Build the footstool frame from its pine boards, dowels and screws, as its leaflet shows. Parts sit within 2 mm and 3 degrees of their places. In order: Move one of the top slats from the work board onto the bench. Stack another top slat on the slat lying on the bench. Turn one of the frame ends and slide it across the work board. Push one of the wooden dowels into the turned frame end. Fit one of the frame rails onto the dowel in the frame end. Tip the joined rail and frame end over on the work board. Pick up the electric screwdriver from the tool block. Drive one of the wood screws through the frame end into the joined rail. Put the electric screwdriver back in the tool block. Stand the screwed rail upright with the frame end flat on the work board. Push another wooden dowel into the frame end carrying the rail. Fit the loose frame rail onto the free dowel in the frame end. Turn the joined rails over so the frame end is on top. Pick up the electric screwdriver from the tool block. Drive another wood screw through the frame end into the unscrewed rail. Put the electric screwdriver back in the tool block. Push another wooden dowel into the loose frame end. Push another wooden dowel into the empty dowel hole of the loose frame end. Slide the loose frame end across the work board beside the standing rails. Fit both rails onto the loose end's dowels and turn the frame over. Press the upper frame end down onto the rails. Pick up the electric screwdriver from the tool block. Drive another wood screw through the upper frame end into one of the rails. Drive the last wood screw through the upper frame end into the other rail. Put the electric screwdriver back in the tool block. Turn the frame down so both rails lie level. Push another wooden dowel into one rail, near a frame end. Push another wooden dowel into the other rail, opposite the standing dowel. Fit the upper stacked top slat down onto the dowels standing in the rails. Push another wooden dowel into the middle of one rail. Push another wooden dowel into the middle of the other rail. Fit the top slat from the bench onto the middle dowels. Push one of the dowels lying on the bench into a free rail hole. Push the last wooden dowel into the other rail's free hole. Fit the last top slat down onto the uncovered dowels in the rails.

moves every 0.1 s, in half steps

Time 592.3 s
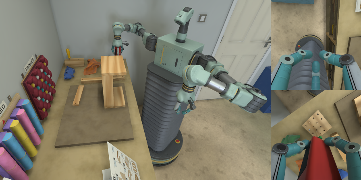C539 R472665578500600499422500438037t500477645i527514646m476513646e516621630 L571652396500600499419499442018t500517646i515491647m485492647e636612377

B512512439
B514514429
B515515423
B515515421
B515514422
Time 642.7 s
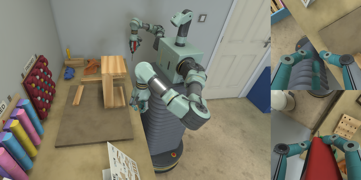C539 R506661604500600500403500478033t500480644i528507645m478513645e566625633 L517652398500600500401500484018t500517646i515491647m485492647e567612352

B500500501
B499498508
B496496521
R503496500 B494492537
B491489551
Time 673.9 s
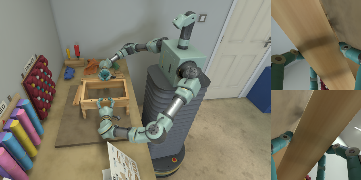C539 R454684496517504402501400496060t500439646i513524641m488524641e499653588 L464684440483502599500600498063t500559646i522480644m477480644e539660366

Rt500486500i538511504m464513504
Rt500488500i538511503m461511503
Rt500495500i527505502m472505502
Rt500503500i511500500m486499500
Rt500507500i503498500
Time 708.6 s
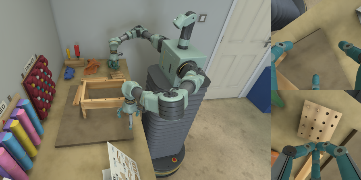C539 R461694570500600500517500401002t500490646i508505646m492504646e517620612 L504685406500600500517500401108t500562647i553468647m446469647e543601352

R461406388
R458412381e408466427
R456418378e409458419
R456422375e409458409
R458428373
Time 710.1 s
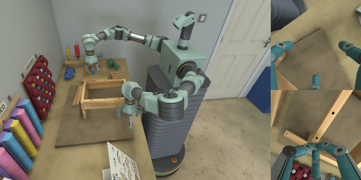C539 R432663492500600501517501401002t500490646i508504646m492504646e475605549 L504685405500600500517500401108t500562647i553468647m446469647e543601352

R498542491
R501530502
hold
hold
hold
hold
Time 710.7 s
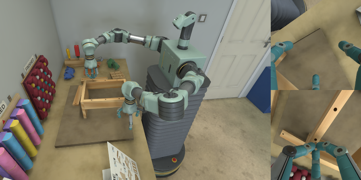C539 R432669491500600500517500401002t500490646i508504646m492504646e474609548 L504685405500600500517500401108t500562647i553468647m446469647e543601352

hold
R502498503
R504498505
hold
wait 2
R504500502
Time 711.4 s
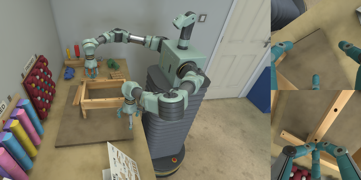C539 R432669492500600500517500401002t500490646i508504646m492504646e474609548 L504685405500600500517500401108t500562647i553468647m446469647e543601352

R505502504
R505506504499500498500
R502508503
R501512502
R503514500
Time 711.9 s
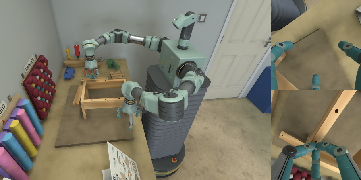C539 R432671492501600500517500401002t500490646i508504646m492504646e474611549 L504685405500600500517500401108t500562647i553468647m446469647e543601352

R503516500
R504514502
R504510502
hold
hold
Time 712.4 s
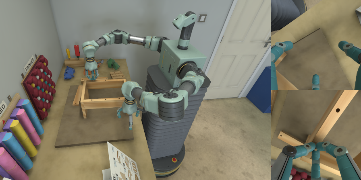C539 R432674492500600500517500401002t500491646i508504646m492504646e474612549 L504685405500600500517500401108t500562647i553468647m446469647e543601352

hold
R504500502t500505497i493496496m508496496
R504496502t500499500i499500500m501500500
R504484502t500498500i501501500m499501500
R504472502t500497500i502501500m498501500
R503466500t500497499i503501499m497502499
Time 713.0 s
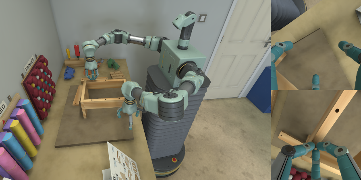C539 R432672492501600500517500401006t500488646i509505646m490505647e474611549 L504685405500600500517500401108t500562647i553468647m446469647e543601352

R505470496t500497500i504502500m496502500
R505480486t500497500i504502500m496502500
R506488478t500497501i504502501
R504496479m498501500
R505500486i502501501
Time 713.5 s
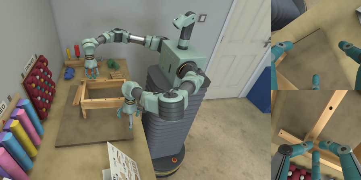C539 R433668489501600500517500401016t500484646i514508646m486508646e474609546 L504685405500600500517500401108t500562647i553468647m446469647e543601352

R504506495
R503510500
R504516505
R502520506
R504522505
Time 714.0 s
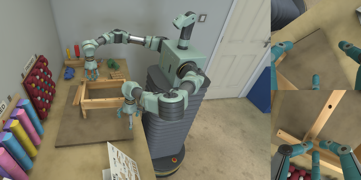C539 R433670488500600500517500401016t500484646i515508647m485508646e474610546 L504685405500600500517500401108t500562647i553468647m446469647e543601352

R504528505t500498501
R504532505t500497502
R505538506
R506542505t500495503
R506546505t500494504
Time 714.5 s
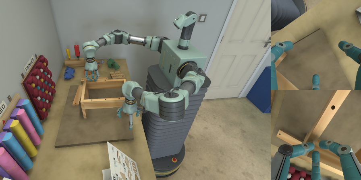C539 R433673489499600500517500401014t500488643i515508647m485508646e474612546 L504685405499600500517500401108t500562647i553468647m446469647e543601352

R507550502t500492505
R507552502t500490507
R507550502t500488508
Rt500486508
Rt500484509
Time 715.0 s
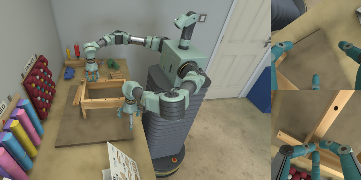C539 R433675490498600500517500401012t500491642i515508647m485508646e474613547 L504685406499600500517500401108t500562647i553468647m446469647e543601352

Rt500482510
Rt500480510
Rt500479510
Rt500478509
Rt500477509
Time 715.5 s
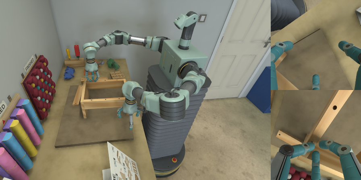C539 R433674489498600500517500401014t500489644i515508647m485508646e474613546 L505685405499600500517500401108t500562647i553468647m446469647e543601352

R507542502t500476509
R506524498499500496500t500476509
R505502496
R503486498
R502476503
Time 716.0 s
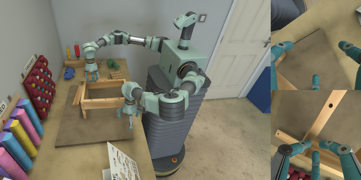C539 R433674487500600501517501401025t500472651i515508647m485508646e474612545 L504685405500600500517500401108t500562647i553468647m446469647e543601352

R504474505t500501499
R507478502t500515495
Rt500516494
Rt500511496
hold
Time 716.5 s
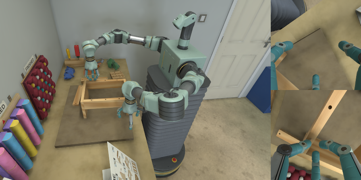C539 R433670488500600500517500401019t500481647i515508647m485508646e474610546 L504685405499600500517500401108t500562647i553468647m446469647e543601352

hold
hold
hold
R502498503
R501498502
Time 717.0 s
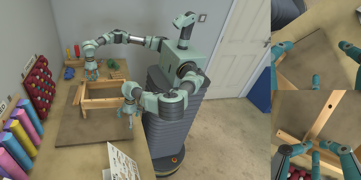C539 R433671488500600500517500401018t500483647i515508647m485508646e474610546 L504685405500600500517500401108t500562647i553468647m446469647e543601352

hold
hold
hold
R504498505t500499500i501501500m499501500
R505490519t500491500i508505500m492505500
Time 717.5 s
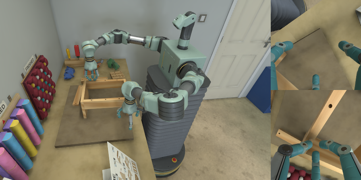C539 R433671488501600500517500401019t500482647i515509647m485508646e474611545 L504685405500600500517500401108t500562647i553468647m446469647e543601352

R505480539t500483500i515509500m485509500
R505472572t500476500i521512500m479512500
R504472600t500476500i522513500m478513500
R507482626
R508496641
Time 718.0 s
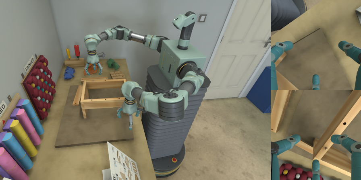C539 R433666506500600500517500401077t500452647i540523647m460523646e477608559 L504685405500600500517500401108t500562647i553468647m446469647e543601352

R507518646
R506538645
R507560636
R507576626
R509592612
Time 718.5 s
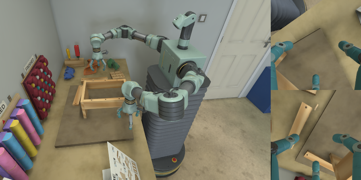C539 R434678537500600500517499401081t500451647i542524647m458524646e487613582 L504685406500600500517500401108t500562647i553468647m446469647e543601352

R506604599
R504608578501500502500
R505602555
R505582529
R503558513
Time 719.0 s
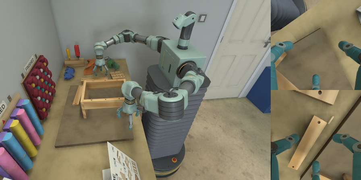C539 R435700551500600500517500401081t500451647i542525647m458524646e492624590 L504685406500600500517500401108t500562647i553468647m446469647e543601352

R501530502
hold
R503500498
hold
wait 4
R503494498
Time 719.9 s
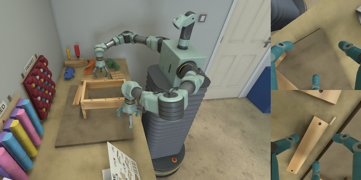C539 R435703551500600500517500401081t500451647i542525647m458524646e492627589 L504685406500600500517500401108t500562647i553468647m446469647e543601352

hold
hold
hold
R503518500500498500500
R502540503
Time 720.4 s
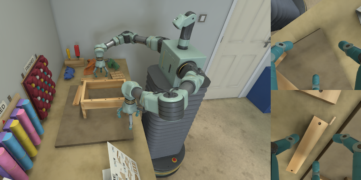C539 R435704551500600500517500402081t500451647i542525647m458524646e492627589 L504685406500600500517500401108t500562647i553468647m446469647e543601352

R502562503
R501564502500498500500
R502556499
R503540498
R504522499
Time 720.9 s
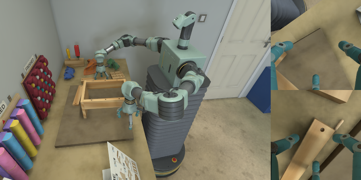C539 R435717551500600500519500402081t500451647i542525647m458524646e492634587 L504685406500600500517500401108t500562647i553468647m446469647e543601352

hold
hold
hold
Rt500504500i496498500m504498500
Rt500512500i490494500m510494500
Rt500512500i490494500m510494500
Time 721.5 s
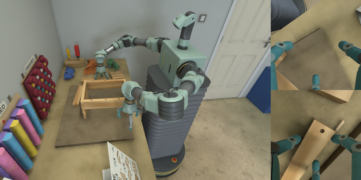C539 R435718551500600500519500402069t500458647i537522647m463521646e492634587 L504685406500600500517500401108t500562647i553468647m446469647e543601352

Rt500504499i495497499m505497499
Rt500514496i483490495m517490495
Rt500525491i471482487m529483488
Rt500532488i465479481m535479482
Rt500530488i477481487m523481487
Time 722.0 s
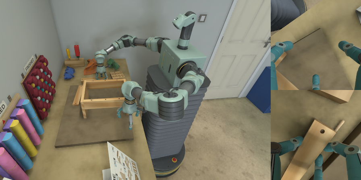C539 R435718551500600500519500402037t500462646i512517640m488517640e492634587 L504685406500600500517500401108t500562647i553468647m446469647e543601352

Rt500527491i494484496m506484496
Rt500521495i511487504m489487503
Rt500516497i517490505m483490505
Rt500513497i517493504m483493504
Ri503495500m497495500
